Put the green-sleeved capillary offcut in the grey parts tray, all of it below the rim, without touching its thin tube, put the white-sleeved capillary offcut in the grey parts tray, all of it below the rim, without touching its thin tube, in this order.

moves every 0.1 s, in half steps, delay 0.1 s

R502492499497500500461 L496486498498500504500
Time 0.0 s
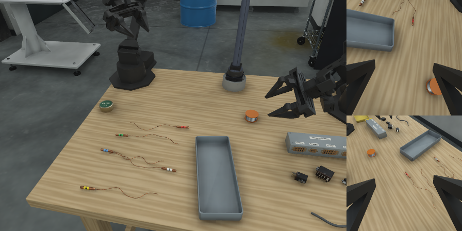C538 R471582469556560443431496428066 L566615405430567525511476596066

R496500491493492507500 L502486489498496504500
R489510478487478519500 L507484473498492504500
R481524464481460531500 L518484450498486504500
R474534454475450540500 L530486429498480504500
R474540450470442544500 L537486419498476504500
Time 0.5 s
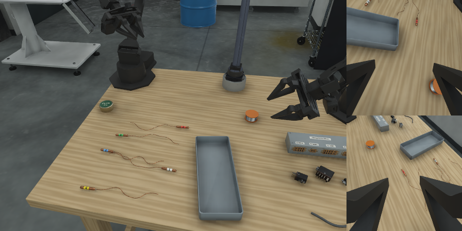C538 R469586466557563447444483419031 L567615401429567522508476597066

R472544448466436545500 L540486419500476503500
R472546444463434544500 L539486427500478503500
R469544441461432541500 L533486439500480503500
R468544439459432539500 L523486456
R468544442458430538500
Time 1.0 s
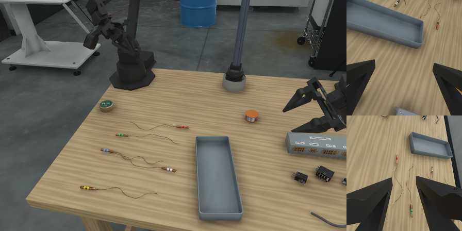C538 R464597456559570459497452413027 L575615386426567512493475597066

R467544445455428537500 L503486488
R465542449454426536500
R462542448453426534500
R460542448455426533500
R460544445452424532500 L499486496497498502500
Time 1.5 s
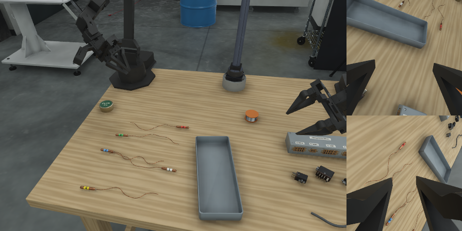C538 R458608446560574469553435446027 L576615385426567511491475596066

R463544445451424531500
R463548445448422528500
R464552447448420528500
R464554450449420525500
R466552450448420523500
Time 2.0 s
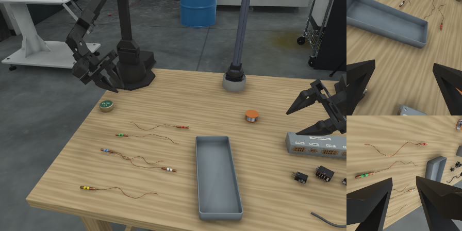C538 R451619437560577478580441509027 L576615384426567510491475596066

R468552452448420523500
R468550452446420522500
R472550454448420520500
R474550457449420518500
R480548462452426515500 L498486497
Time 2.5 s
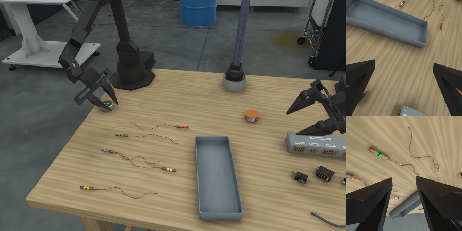C538 R446632430559579486561467572027 L576615384426567510491475596066

R488544467455432513500
R494538472461438511500
R500530476467444509500
R502520479475458506500
R503508483484476505500
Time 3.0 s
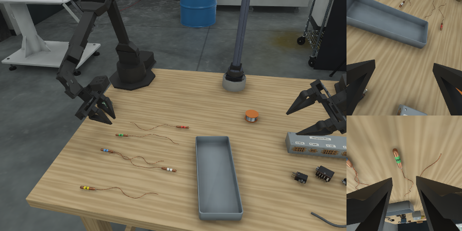C538 R444641425559580492521494598027 L576615384426567510491475597066

R501498487
hold
hold
R508500487
R521514485496498501500
R533528484
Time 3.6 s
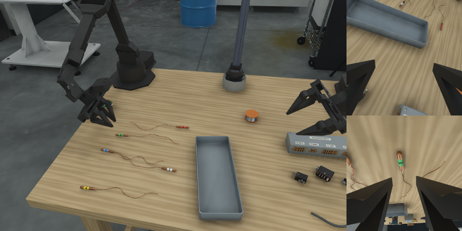C538 R445643424559581493515498599027 L576615384426567510491475597066

R537536483497496502500
R532536486
R525532490
R515526494
R509520496
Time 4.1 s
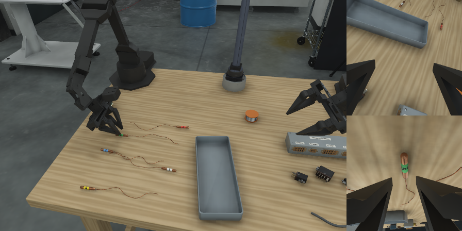C538 R450651422558581493513499599027 L576615384426567510491475597066

R508512497
hold
hold
hold
R503496498497500500495
R502498499
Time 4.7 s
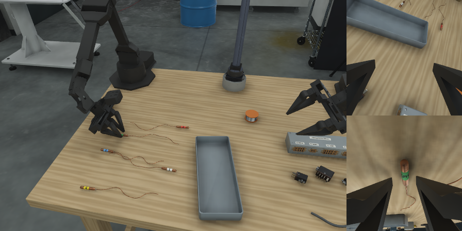C538 R451653422558581493513499599027 L576615384426567510491475597066

R503498500497500500495
R503498500497500500495
R502496499
R500494497497502500495
hold
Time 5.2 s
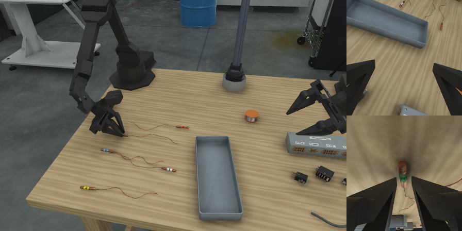C538 R451654423558581493513499599017 L576615384426567510491475597066

R500494497497502500497
R499492496
R499492496497500500497
hold
hold
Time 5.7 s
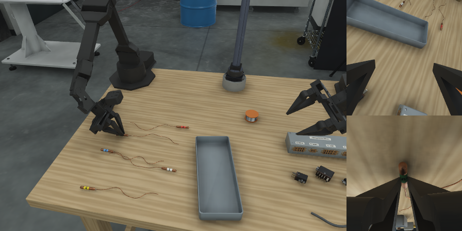C538 R451654423558581493513499599007 L576615384426567510491475597066

R501466494
R503438493
R510396490497506500500
R525362480493512500500
R561362465491528501500
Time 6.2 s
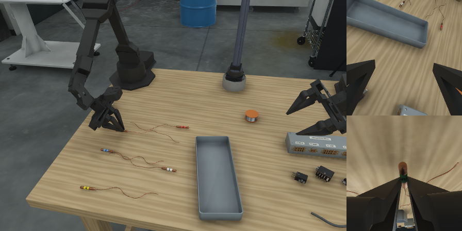C538 R452648423559581494515496599007 L576615384426567510491475597066

R598386454488542501500
R629420443487554499500
R644448443487560499500
R647466440489564498500
R643470438487564499500
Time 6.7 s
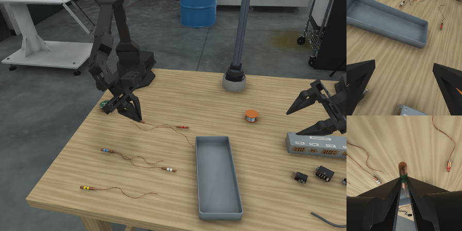C538 R473633414552581474548497588007 L576615384426567510491475597066

R634472442487562499500
R623470445486558501500
R614470447486552501500
R607474450487544502500
R604476452488538504500
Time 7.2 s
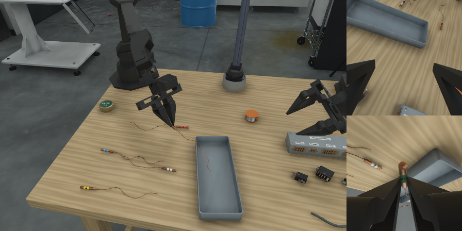C538 R498632405535580452582498557007 L576615384426567510491475597066

R601478452488536504500
R600484450486536505500
R596490452488536504500
R585502458489528505500
R570510464491518504500
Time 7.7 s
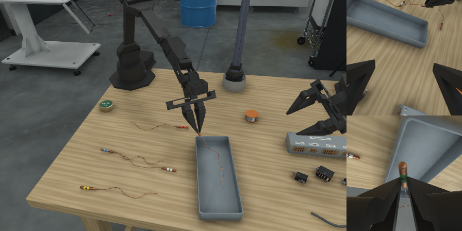C538 R517633397518579441596500529007 L576615384426567510491475597066

R546506474492510503500
hold
hold
hold
hold
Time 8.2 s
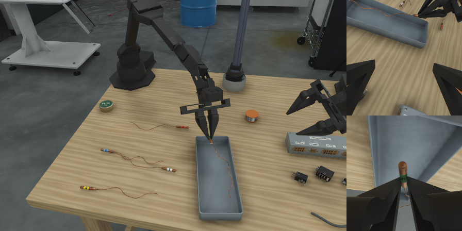C538 R524637395512578439597503523007 L576615384426567510491475597066

R507502485499498498500
R508526480503498498500
R506546478505498496500
R503552480
R503544483499502496500
R505536486
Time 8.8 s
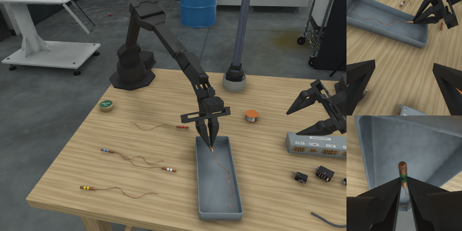C538 R525645393513581442597502524007 L576615384426567510491475597066

R505526489
R503516490
R504506492
R503496493
hold
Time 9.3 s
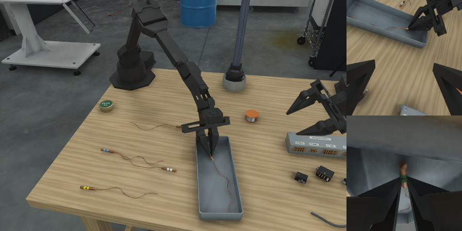C538 R525653392513581442597501524007 L576615384426567510491475597066

hold
R499486496499500498512
R500480497
R499478496
hold
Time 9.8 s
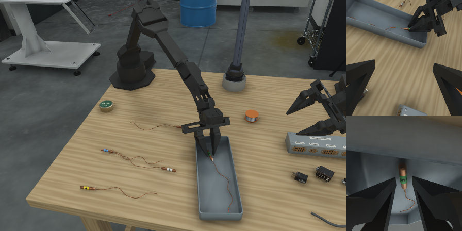C538 R525653392513581443597501524019 L576615384426567510491475597066

R501476494496500498500
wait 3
R499444496496500498508
R498412497496496498500
R485374493493484497500
R471344484490472493500
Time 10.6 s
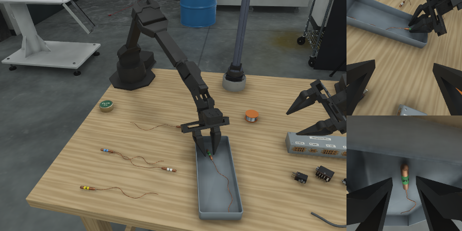C538 R524652393512582444597503525027 L576615384426567510491475597066

R451356474487462489500
R434392474489458488500
R426430477491456487500
R426448480491454484500
R427454481491452484500
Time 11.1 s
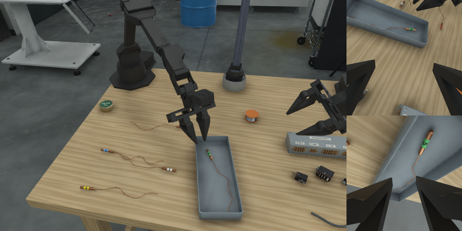C538 R515636390528581448585504553027 L576615384426567510491475597066

R421456480491448484500
R413458479493440483500
R404462476493432480500
R400484471494434482500
R404508473495442484500
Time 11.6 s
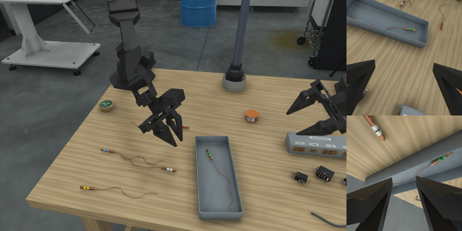C538 R499633388553577464554502584027 L576615384426567510491475597066

R429526480496460488500
R456534487499476491500
R483522490
hold
hold
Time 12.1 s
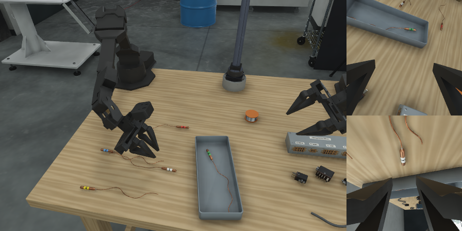C538 R484641385566573481529499596027 L576615384426567510491475597066

hold
R519496486
R536512481
R550524476
R557526476
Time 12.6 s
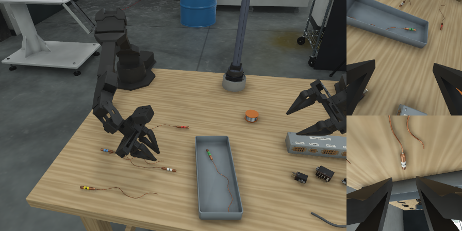C538 R485644384566573481529498596027 L576615384426567510491475597066

R547524476493500497500
R532520479
R516512481
R508502484
hold
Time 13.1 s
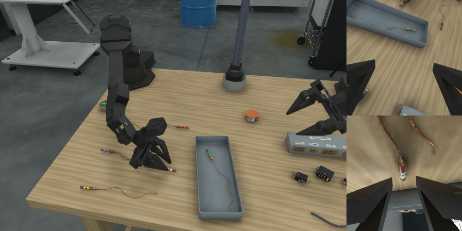C538 R493653382566572482528499596027 L576615384426567510491475597066

R505486486
hold
hold
R505480489494500499495
hold
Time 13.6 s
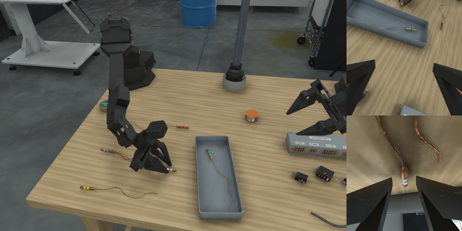C538 R493654382566572481529499596027 L576615384426567510491475597066

R505480489494500499495
hold
R505480489494500499495
hold
R506482491494500499497
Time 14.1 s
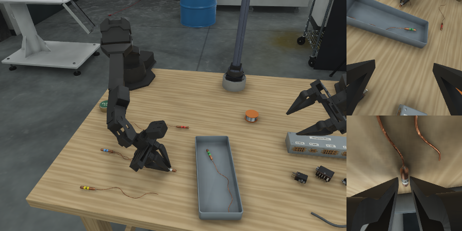C538 R493654382566572481529499596012 L576615384426567510491475597066

hold
R506482491494500499497
hold
hold
hold
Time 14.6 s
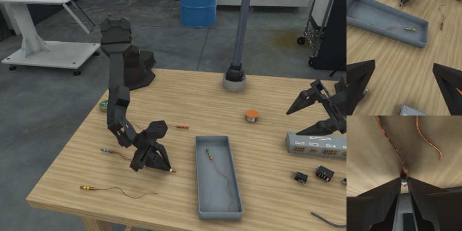C538 R493654381566572481529499596007 L576615384426567510491475597066

R504456492
R505426494496502498500
R511386487498510497500
R520348476496520495500
R532340462496536495500
R545360457500548493500
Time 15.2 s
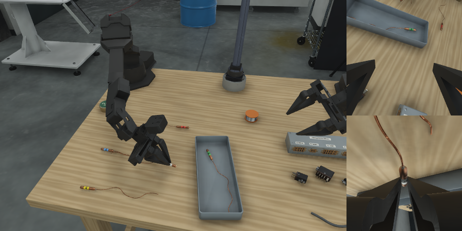C538 R494645381565573479537493593007 L576615384426567510491475597066

R555394453501558492500
R558416450500560490500
R556430447499562488500
R550436446496562488500
R549440445495564486500
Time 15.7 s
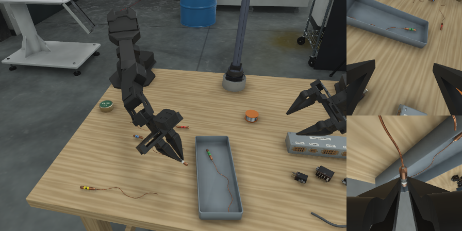C538 R503636373556573461571482568007 L576615384426567510491475597066

R549446445494564485500
R550452444494562485500
R553464447495562484500
R551472451495560484500
R549474452494560485500
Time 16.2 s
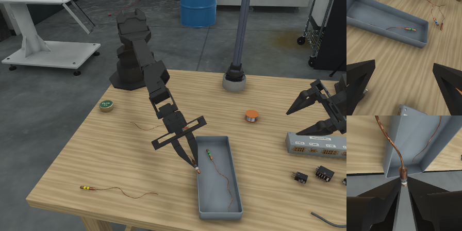C538 R512632364540570440592470526007 L576615384426567510491475597066

R546478454492554489500
R543482454490550490500
R536494461490540493500
R530502466491530494500
R517498475
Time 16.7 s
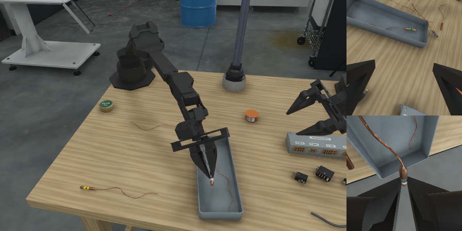C538 R521635356521567429592461491007 L576615384426567510491476597066

hold
R502474489493502500500
R501470492
hold
hold
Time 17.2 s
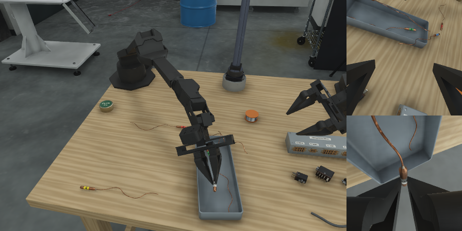C538 R522637354517566427591462487007 L576615384426567510491476597066

hold
hold
hold
hold
hold
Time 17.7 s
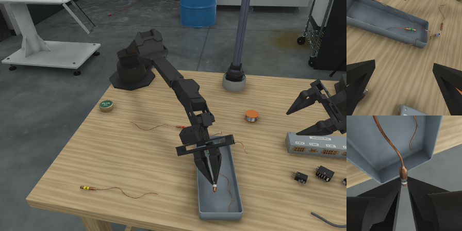C538 R522637354517566427591462487007 L576615384426567510491476597066

hold
hold
hold
hold
hold
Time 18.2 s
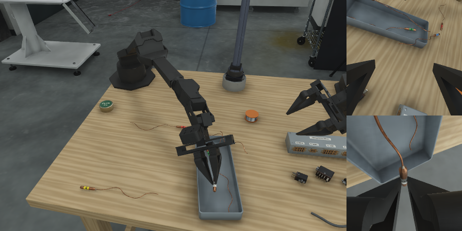C538 R522637354517566427591462487007 L576615384426567510491476597066

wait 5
R503490480495492496500
R505510469494484495500
R501530467
R496536474495494494500
R496530481
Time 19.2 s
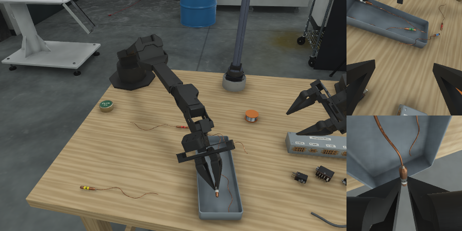C538 R523642352522566428592462493007 L576615384426567510491476597066

R505522486
R507510490
R507500490
R506486491
hold
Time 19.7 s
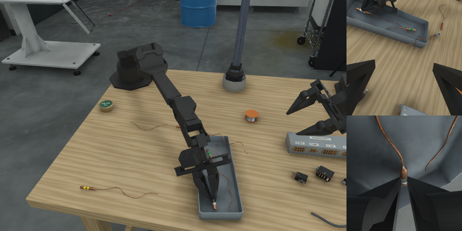C538 R522652350523566429592460493007 L576615384426567510491476597066

hold
hold
R501470492496500498508
R503464493
hold
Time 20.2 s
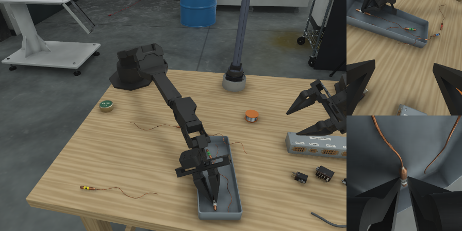C538 R522652350524566428591460493013 L576615384426567510491476597066

R500466493
R501466492493500497500
hold
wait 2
R497436492 L487490507481516504460
R492406496494498499500 L476492515462536503460
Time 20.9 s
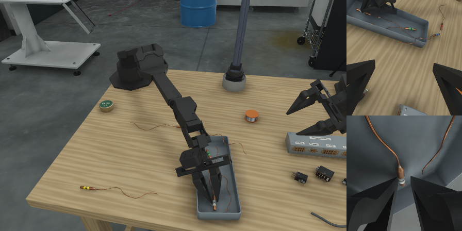C538 R522652350523566429592460493015 L576615384426567510491476597066

R487366502495490504500 L465496523445554503461
R479332508493478507500 L457498529437564501500
R470332524493462515500 L454500528432568502500
R463360541494448522500 L452502530430572502500
R460396554493440527500 L452502530431574503500
